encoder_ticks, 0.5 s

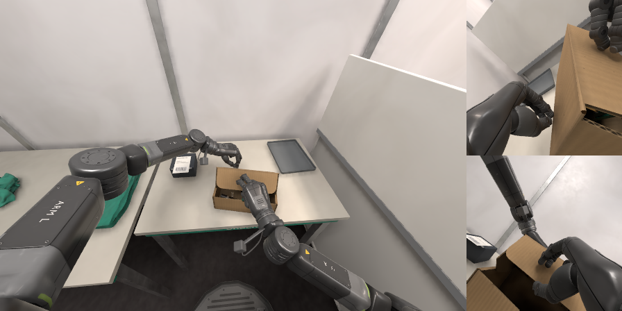R joints 4 32 -47 129 -48 -44 68, 413 -65 168, 76 22 -61, 59 16 79, 32, tips 15 24 124, 23 69 126, 6 72 125, -10 40 66, -22 39 59. L joints 82 12 -105 51 -28 41 102, 574 -55 127, 4 -31 -95, -13 94 -31, 0, tips 15 -42 124, 24 -50 125, 6 -51 125, -10 -41 61, -22 -40 55. Torso joints 346. Base. Camera 79 -7 644, 73 -6 -68, -8 -100 0
2090,2414,1514,3518,1497,1546,2818,32,15,24,124,23,69,126,6,72,125,-10,40,66,-22,39,59,2983,2185,848,2629,1732,2517,3209,0,15,-42,124,24,-50,125,6,-51,125,-10,-41,61,-22,-40,55,346,0,0,2048

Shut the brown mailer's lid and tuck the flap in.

2099,2413,1513,3511,1517,1536,2807,21,15,29,124,23,62,126,6,67,126,-10,40,66,-21,39,59,2981,2186,846,2635,1731,2513,3209,0,16,-45,123,24,-48,124,6,-48,124,-10,-40,61,-21,-40,55,346,0,0,2048
